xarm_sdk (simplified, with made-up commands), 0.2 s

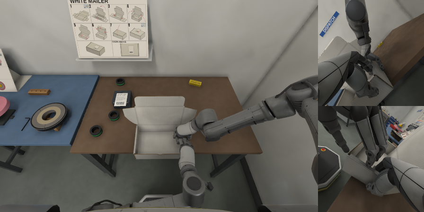R 472 -137 23, 0 -7 -100, 3 100 -7, 6, tips 17 42 133, 25 64 135, 6 66 134, -11 66 130. L 386 -121 79, 45 16 -88, -89 15 -43, 61, tips 12 -13 134, 24 -92 135, 6 -89 136, -11 -89 131. Base. Head 0 52. Camera 127 -1 781, 62 0 -78, 0 -100 0
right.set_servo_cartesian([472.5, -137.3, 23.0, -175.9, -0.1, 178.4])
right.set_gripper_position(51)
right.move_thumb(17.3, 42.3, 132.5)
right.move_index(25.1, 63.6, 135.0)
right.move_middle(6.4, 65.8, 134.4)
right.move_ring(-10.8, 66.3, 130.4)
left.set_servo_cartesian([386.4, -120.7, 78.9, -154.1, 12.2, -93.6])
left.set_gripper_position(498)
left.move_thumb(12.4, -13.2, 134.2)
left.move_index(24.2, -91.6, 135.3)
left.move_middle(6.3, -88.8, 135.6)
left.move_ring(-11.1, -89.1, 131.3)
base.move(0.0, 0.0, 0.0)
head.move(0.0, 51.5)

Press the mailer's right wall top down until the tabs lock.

right.set_servo_cartesian([473.3, -137.2, 21.2, -175.8, -0.2, 178.4])
right.set_gripper_position(46)
right.move_thumb(17.3, 41.3, 132.5)
right.move_index(25.1, 63.6, 134.0)
right.move_middle(6.4, 65.8, 133.4)
right.move_ring(-10.9, 66.2, 129.7)
left.set_servo_cartesian([388.6, -118.6, 70.7, -155.9, 12.8, -93.8])
left.set_gripper_position(470)
left.move_thumb(12.2, -14.2, 134.4)
left.move_index(26.2, -84.7, 135.3)
left.move_ring(-11.1, -89.2, 131.4)
base.move(0.1, -0.1, 0.0)
head.move(-0.1, 51.5)
